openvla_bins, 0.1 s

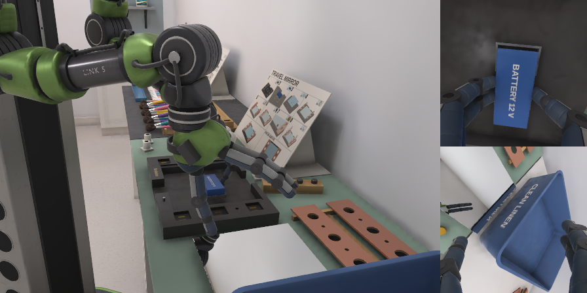R 38 89 542, 59 80 10, 74 -49 -45, 126, tips 0 -75 146, 12 74 147, -12 74 147. L -24 98 1028, -10 93 35, 96 -1 28, 44, tips 0 31 145, 12 -30 147, -12 -30 147. Base. Camera 505, 3 -93 -37

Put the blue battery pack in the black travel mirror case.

128 128 128 128 128 128 255 128 128 128 128 128 128 128 128 128 128 128 129 128 128 128 59 128 128 128 128 128 128 128 128 128 128 128 128
